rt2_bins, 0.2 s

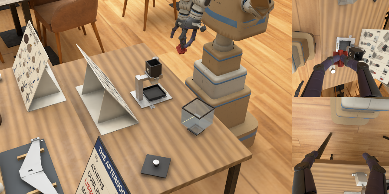R 260 -121 81, 19 0 -98, -1 100 0, 120, tips 0 -69 146, 0 68 146. L 453 253 294, 32 -1 -95, 94 12 32, 0, tips 0 7 146, 0 -7 146. Base. Camera 1273 1507 1171, -34 -70 -63, -90 45 -1

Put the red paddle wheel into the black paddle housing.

0 128 128 128 128 128 128 12 128 128 128 128 128 128 140 124 126 145 123 84 255 128 128 128 128 128 128 128 128 128
